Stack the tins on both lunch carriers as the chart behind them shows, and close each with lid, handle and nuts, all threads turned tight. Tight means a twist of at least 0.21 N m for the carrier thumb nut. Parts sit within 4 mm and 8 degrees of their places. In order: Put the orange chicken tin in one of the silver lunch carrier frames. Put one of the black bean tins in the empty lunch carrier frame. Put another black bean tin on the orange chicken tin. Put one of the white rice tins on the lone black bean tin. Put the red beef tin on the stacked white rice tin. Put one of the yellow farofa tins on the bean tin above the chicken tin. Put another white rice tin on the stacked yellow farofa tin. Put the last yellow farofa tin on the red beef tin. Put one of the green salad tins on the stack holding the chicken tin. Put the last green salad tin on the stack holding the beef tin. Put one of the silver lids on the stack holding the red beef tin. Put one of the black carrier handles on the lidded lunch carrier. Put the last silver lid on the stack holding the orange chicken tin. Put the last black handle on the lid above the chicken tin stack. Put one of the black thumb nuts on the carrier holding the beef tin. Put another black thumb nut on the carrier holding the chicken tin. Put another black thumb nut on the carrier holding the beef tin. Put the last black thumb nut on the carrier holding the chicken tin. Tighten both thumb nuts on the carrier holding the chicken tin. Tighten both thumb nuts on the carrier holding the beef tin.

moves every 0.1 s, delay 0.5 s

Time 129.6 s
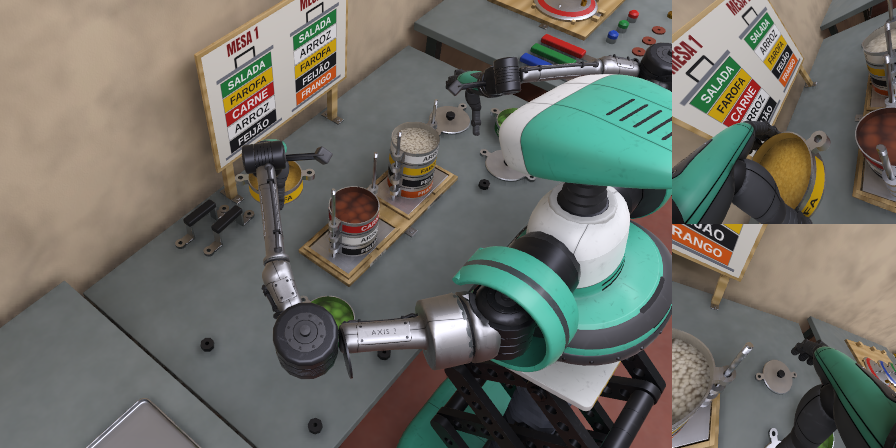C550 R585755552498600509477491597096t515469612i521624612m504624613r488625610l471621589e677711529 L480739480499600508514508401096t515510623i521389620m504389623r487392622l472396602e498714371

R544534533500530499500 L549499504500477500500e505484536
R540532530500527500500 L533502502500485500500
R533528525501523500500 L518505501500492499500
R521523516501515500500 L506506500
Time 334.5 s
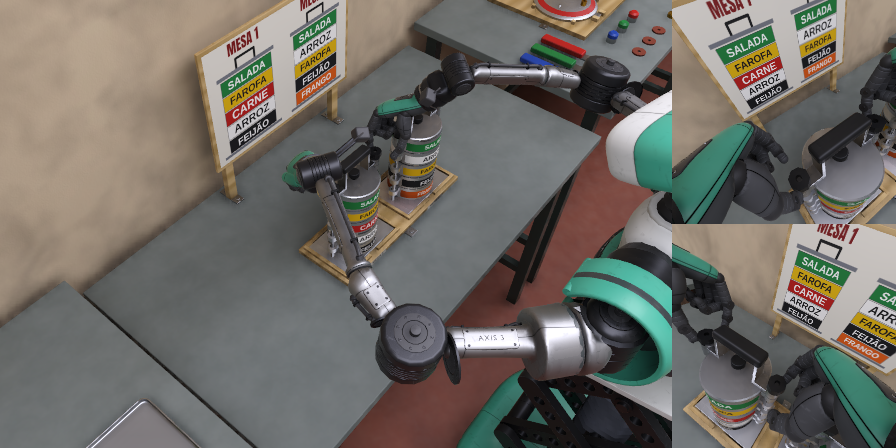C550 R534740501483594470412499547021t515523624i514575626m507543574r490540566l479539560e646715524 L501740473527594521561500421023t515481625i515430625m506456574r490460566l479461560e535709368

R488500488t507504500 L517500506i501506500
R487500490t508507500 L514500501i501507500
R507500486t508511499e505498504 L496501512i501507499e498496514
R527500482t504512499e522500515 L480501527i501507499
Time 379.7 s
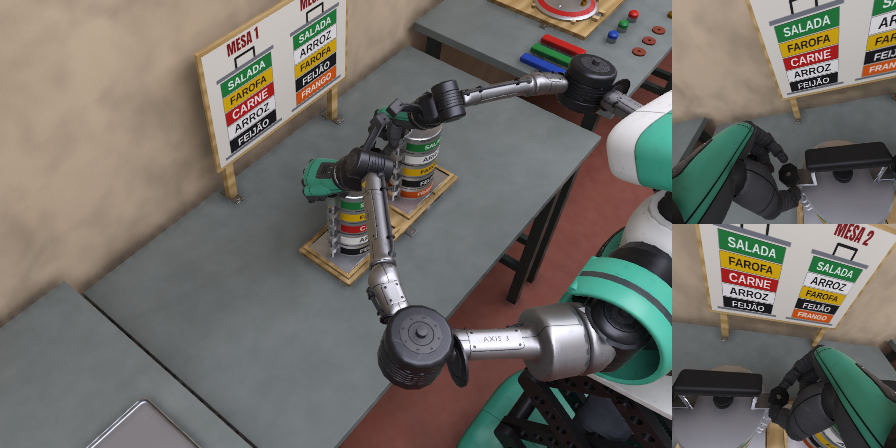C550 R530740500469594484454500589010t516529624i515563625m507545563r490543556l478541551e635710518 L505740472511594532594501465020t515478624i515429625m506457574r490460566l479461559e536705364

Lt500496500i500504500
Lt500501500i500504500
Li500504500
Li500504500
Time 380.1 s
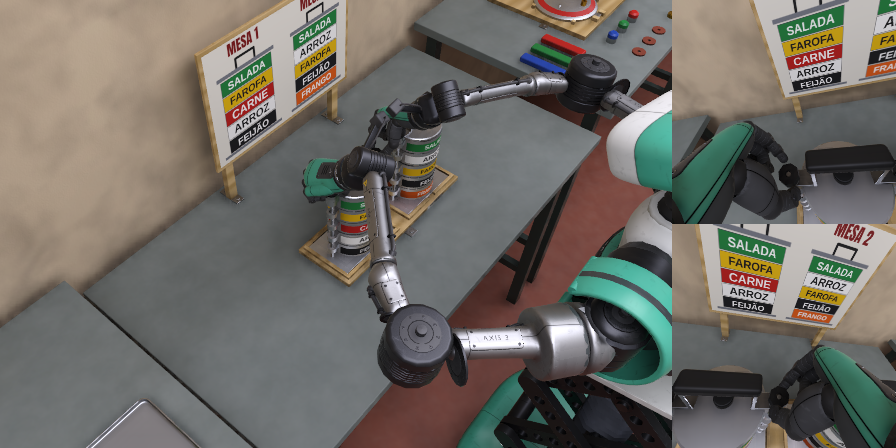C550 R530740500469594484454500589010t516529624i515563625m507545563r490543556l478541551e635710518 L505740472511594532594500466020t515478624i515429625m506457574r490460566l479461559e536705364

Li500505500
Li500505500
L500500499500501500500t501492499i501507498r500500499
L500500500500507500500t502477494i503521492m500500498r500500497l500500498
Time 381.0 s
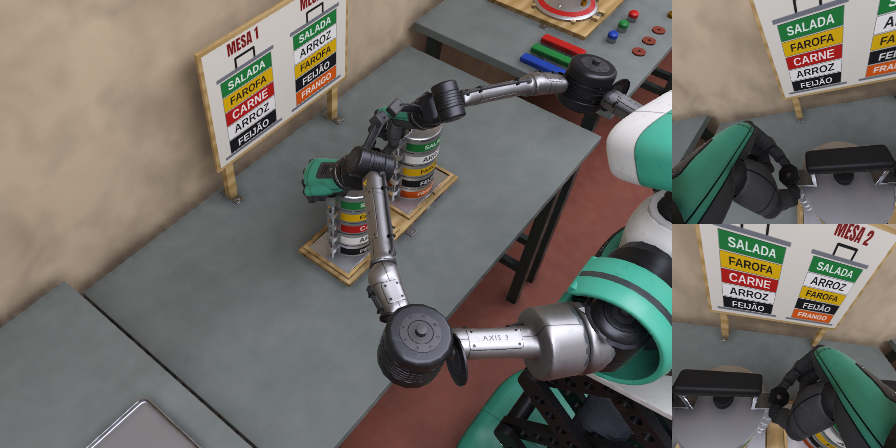C550 R530740500469594484454500589010t516529624i515563625m507545563r490543556l478541551e635710518 L505740472511594532594500465014t515476624i515438626m506457574r490460566l479461559e536705364

L500499501500516500500t498477492i504523490m500500497r500500497l500500498e500499501
L501499502500515500500t496473490i503527488m500500497l500500498
L501498501501511500500t496469488i503530485m500500497r500499497l500499498
Lt496465485i504533482m500500497l500499498
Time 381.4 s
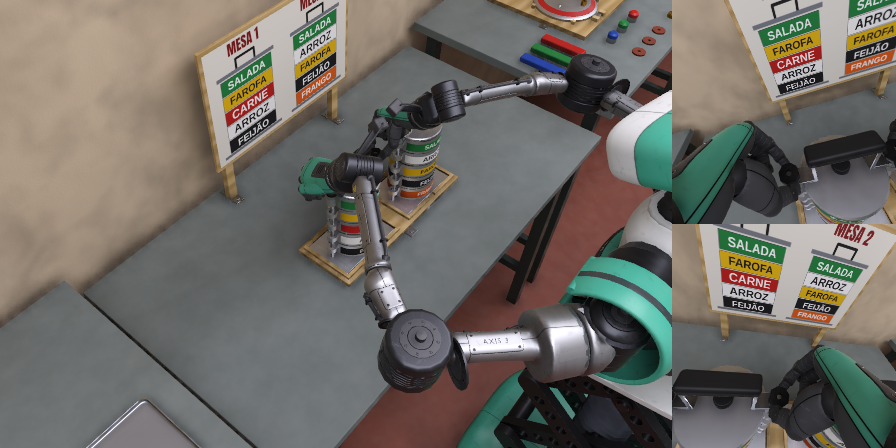C550 R530740500469594484454500589010t516529624i515563625m507545563r490543556l478541551e635710518 L505740472517594529586500448011t517473624i515439625m506456570r490460562l479461556e536706363

Lt496462483i506536479m500499498
Rt513539480 Lm500499498r499499499l500499499
hold
L501499500500502499500t496462482r500498499l500499499
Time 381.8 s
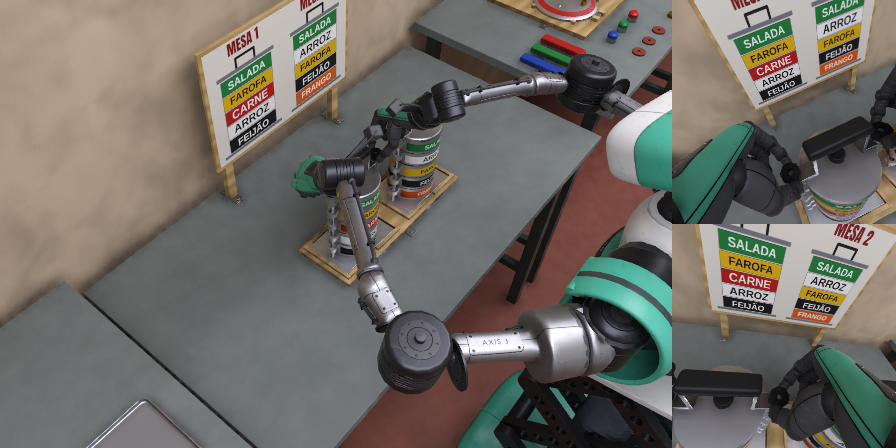C550 R530740500469594484454500589010t516529624i515563625m507545563r490543556l478541551e635710518 L504740472523594525573500431011t521473624i519439625m506456566r490460559l479460554e536706363

L501498500500506499500
L501498500500509500500
L501498501500510500500t494463482
L501498500500511500500
L501498500500511500500
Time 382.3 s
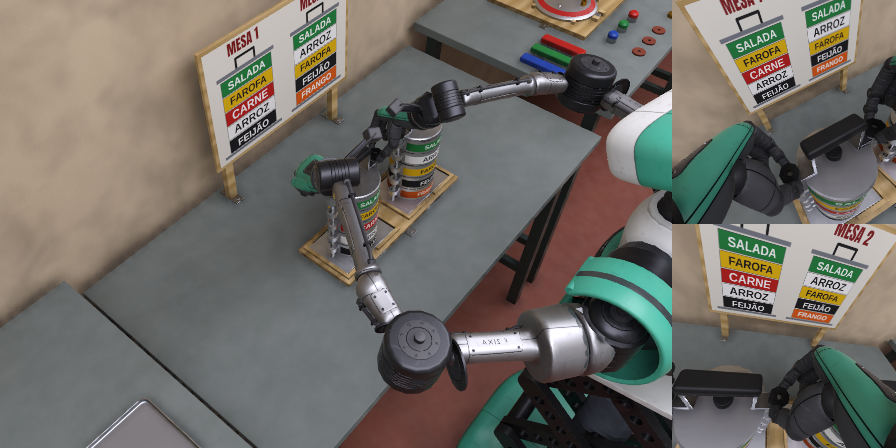C550 R529740500469594484454500589010t516529624i515563625m507545563r490543556l478541551e635710518 L505740472524594524570501428011t521473624i516439625m506455563r490459557l478459551e536707363

R501499500500500500500 L501499500500497500500
hold
Lt491462482r499499500
hold
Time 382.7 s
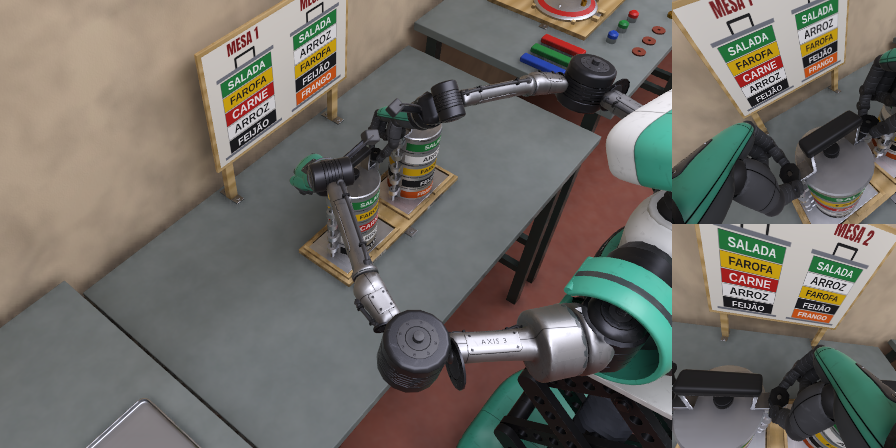C550 R529740500469594484454500589010t516529624i515563625m507545563r490543556l478541551e635710518 L505740472526594522563501422011t521473624i515439625m506455563r490458556l478458551e536707364

hold
L500499500500504500500
R500499500 L500499500500507500500
L500499500500508500500t491462482i507536479
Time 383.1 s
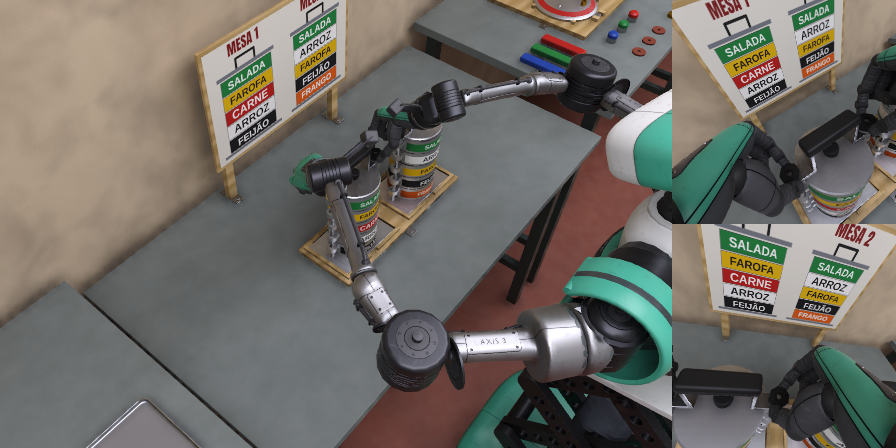C550 R530740500470594484453499588010t516529624i515563625m507545563r490543556l478541551e635710518 L505740472526594522563501422011t521473624i516440625m506455563r490458556l478458551e536708364

L500499500500508500500
hold
Lt489462482
L501499500500502499500
hold
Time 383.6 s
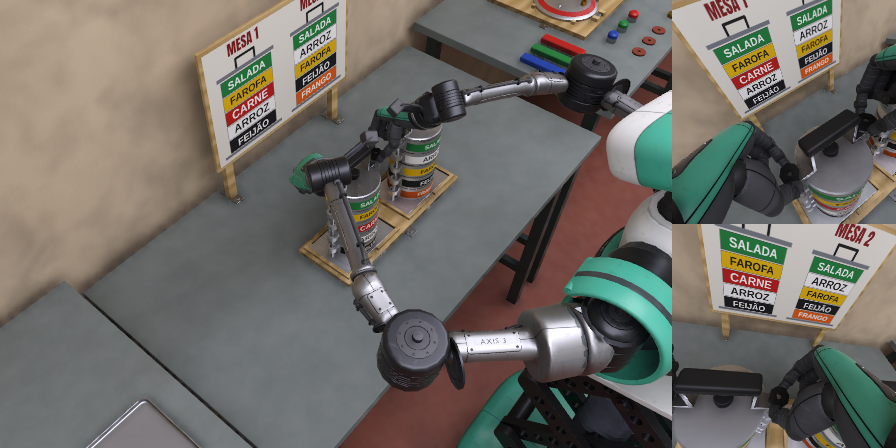C550 R530740500469594484453499588010t516529624i515563625m507545563r490543556l478541551e635710518 L505740472527594521560501420011t521473624i516440625m506455563r490457556l478458551e536708364

Lt488461482
Rt507521493i503480493 L501499499500498500500t493480494i504520492
Rt501500500i500499500 L501499499500492500500t501500500i500501500
Rt500499500i500501500 L501499499500490500500t500501500i500499500
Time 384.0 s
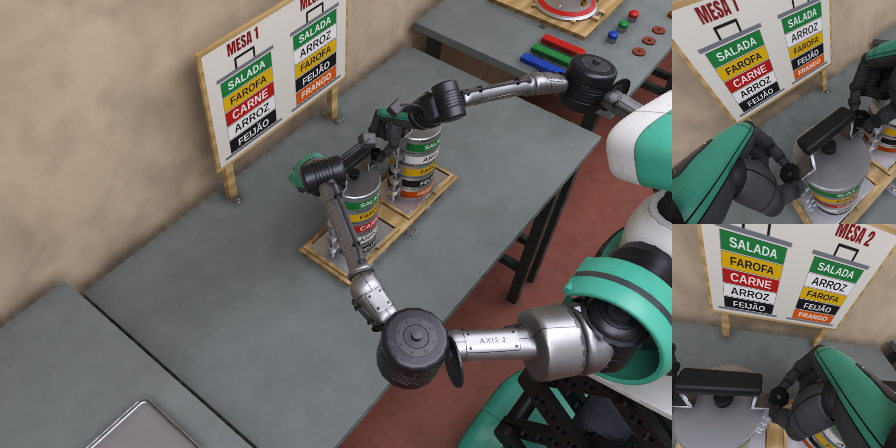C550 R530740500469594484453500588010t516529624i515563625m507545563r490543556l478541551e635710518 L504740473528594520556501417011t522473624i516440625m506455563r490457556l478458551e536709365

Rt501499500i500502500 Lt499501500i499498500
Rt502499500i500502500 Lt499501500i500498500
Rt501498500i500502500 L501499500t499502500i500498500
Rt501495500i500506500m500499504r500498503l500499501 Lt497504500i500493500m500501504r500502503l500501503
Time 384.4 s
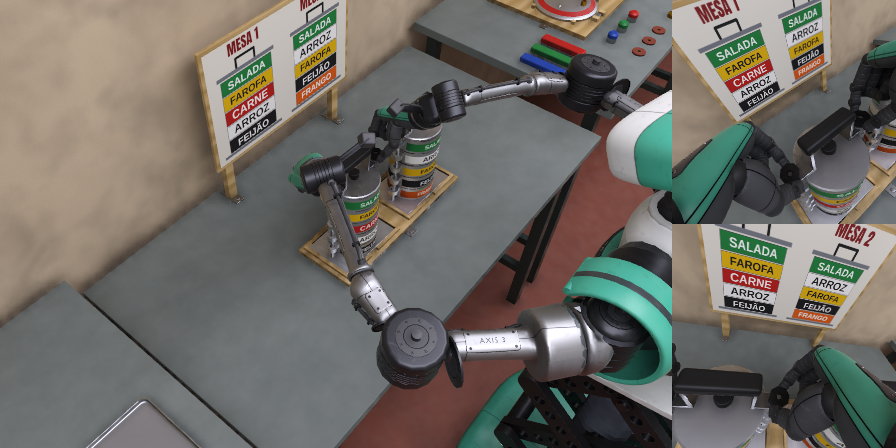C550 R530740500469594484453500588010t516528624i515563625m507545563r490543556l478541551e635710518 L504740473528594520557501418011t522474624i516440625m506455563r490457556l478458551e536708365

Rt500496500i500505500m500499506r500497504l501498505 Lt495502500r500501503
Rt500498500m499500507r500498507 Lt495501500m500502507r500502507l501502506
Rm499500506l500499503 Lt496499500i500498500m500500506l500501504
Rm500500502r500500504l500500502 Lm500500506r500500504l500500503
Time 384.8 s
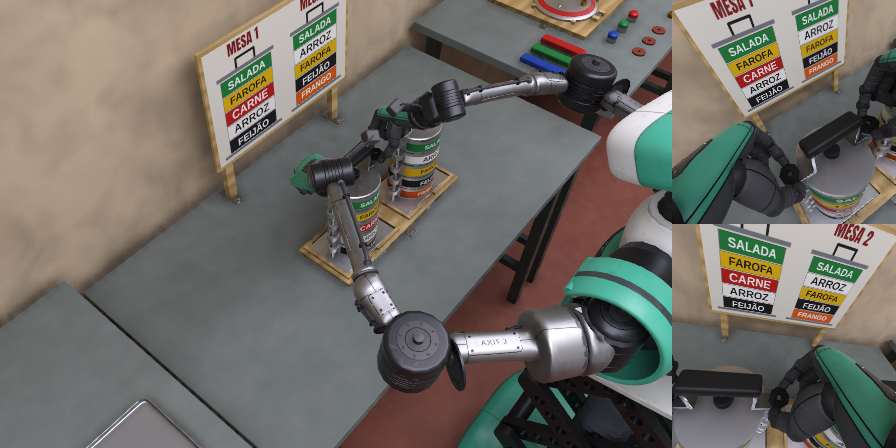C550 R530740500469594484454500589015t515525624i515566625m507545563r490543556l478541551e635710518 L505740472526594523564501423016t522476625i515436625m506455563r490457556l478458551e536708364

Rm500500502l500500502 Lm500500502r500500502l500500502
Rm500500502r500500502 Lm500500502r500500502
Rl501500502 Lm500499502
Rm500500502 Ll501500501
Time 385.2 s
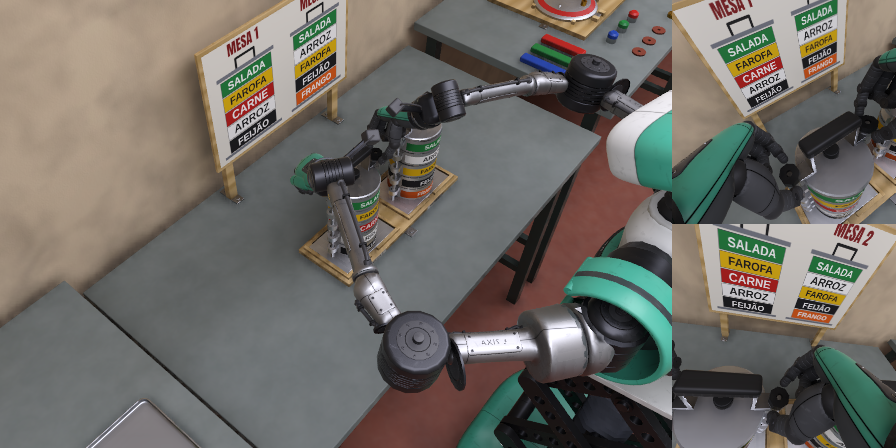C550 R530740500469594484454500589021t516521624i515571625m506544569r490540562l479539556e635710518 L505740472526594523564501423020t517479624i515430625m506457569r490459562l478460556e536708364

hold
R500499499l500500501 Lr500501501
hold
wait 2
R500491500t500497501i500504500 L500491500t500504500i500496500
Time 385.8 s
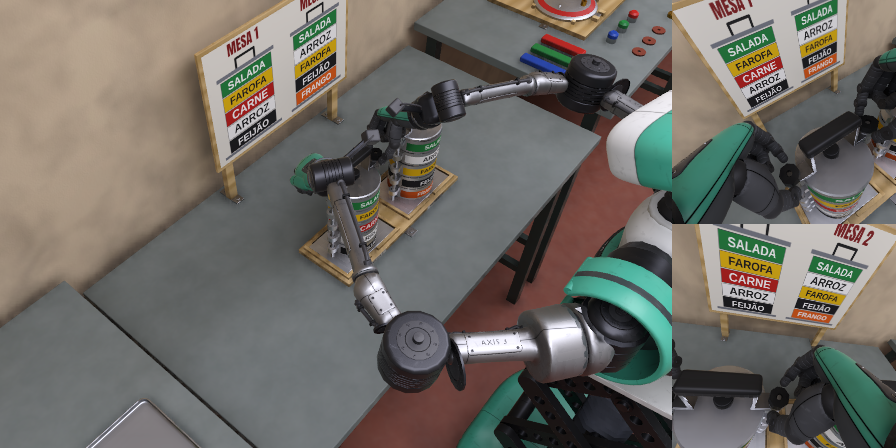C550 R530740500469594484454500589021t516522624i515571625m506543574r490540566l479539559e635710518 L505740472526594523564501423021t516478625i515429625m506456574r490459565l479460559e536708364

R502480500500499499500 L500480498499499500500
R512467502502495496500 L500467488497497503500
R524461504505490493500t500499500 L501461475494495507500e503480489
R538460508508484489500 L501460461490494510500e506477480
R547465509511480486500 L501465453487492512500
R547471509511480486500 L500471452487492512500
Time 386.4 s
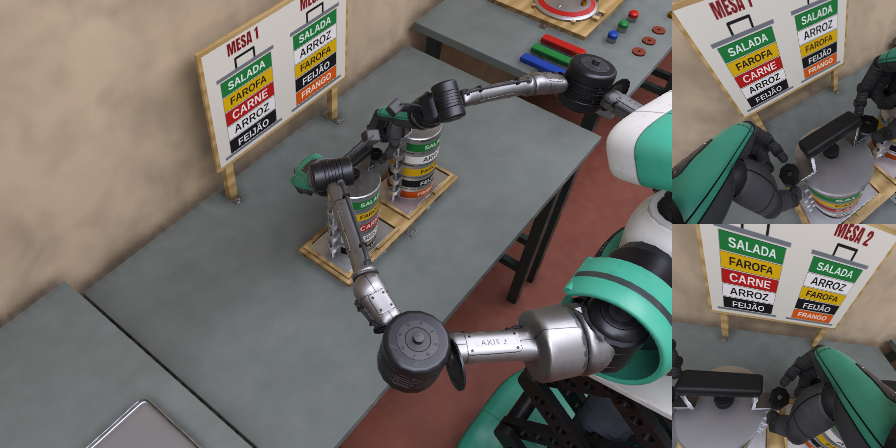C550 R529739500470594484454500589022t515521624i515572626m506543574r490540566l479539560e635709518 L505739472526594523564501423022t516479625i515428625m506456574r490460566l479460559e536708364

R541476507510483488500 L500476458488493511500
R529483506508487491500e519487507 L500483470490495507500
R518489504506492494500 L500489481493497504500
R508495502503496497500 L499495491
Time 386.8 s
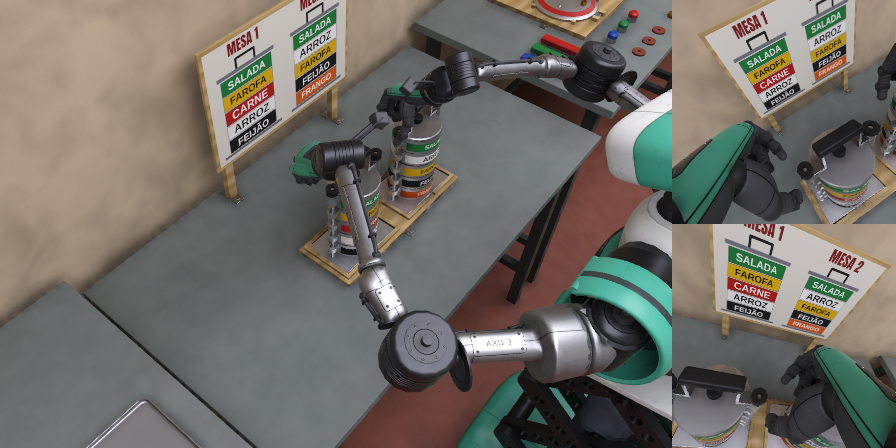C550 R538726502480597487443499582026t515518625i515575626m506544574r490540566l479539560e639702520 L504725464517597517569501427026t516482624i515425625m506456574r490460566l479460559e537701359

L499498497499499501500
R501500500
hold
hold
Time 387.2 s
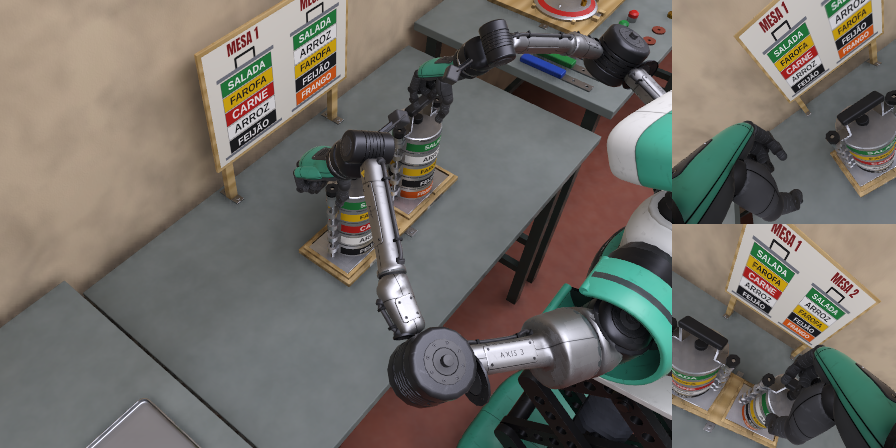C550 R555716505497600498426499567026t515518625i515575626m506544574r490540566l479539560e648696524 L504715446502600503576500434026t516482624i515425625m506456574r490460566l479460559e540697352

hold
hold
hold
hold
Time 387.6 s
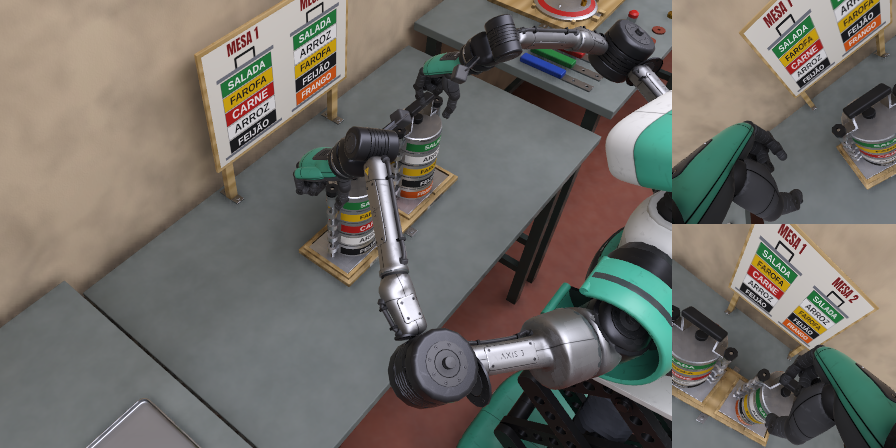C550 R557714506500600501423499564026t515518625i515575626m506544574r490540566l479539560e650695525 L504714444500600500577500436026t516482624i515425625m506456574r490460566l479460559e540696351

hold
hold
hold
hold
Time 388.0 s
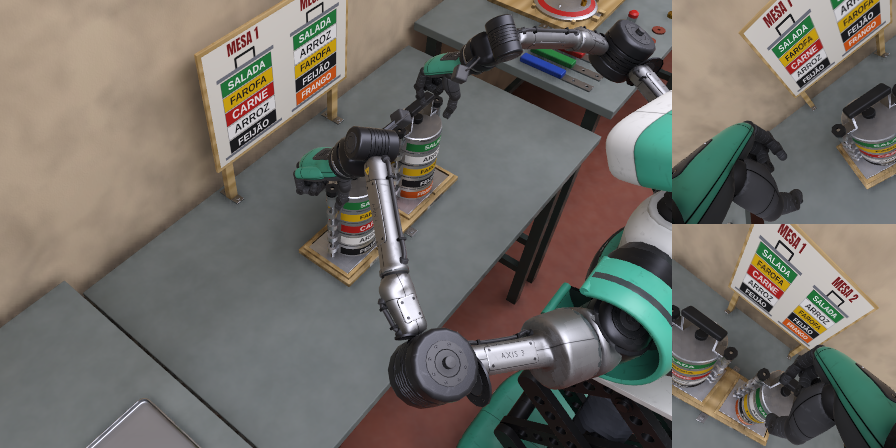C550 R557714506500600501423500564026t515518625i515575626m506544574r490540566l479539560e650695525 L504714444500600500577500436026t516482624i515425625m506456574r490460566l479460559e540696351

hold
hold
hold
hold
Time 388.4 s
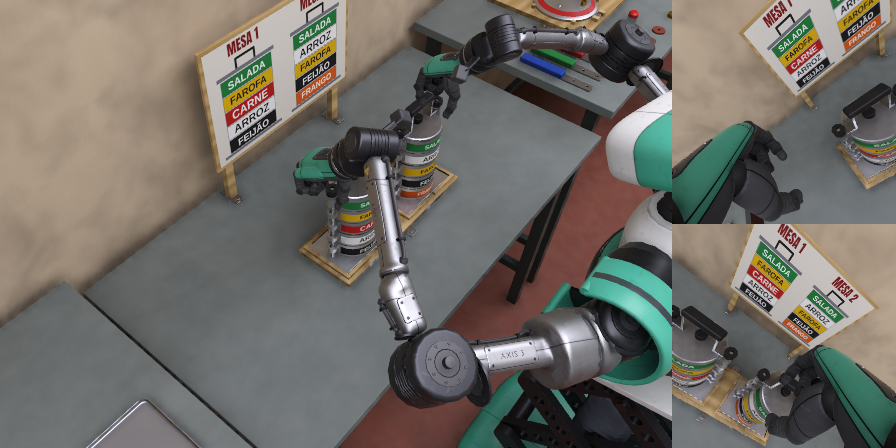C550 R557714506500600501423500564026t515518625i515575626m506544574r490540566l479539560e650695525 L504714444500600500577500436026t516482624i515425625m506456574r490460566l479460559e540696351

done
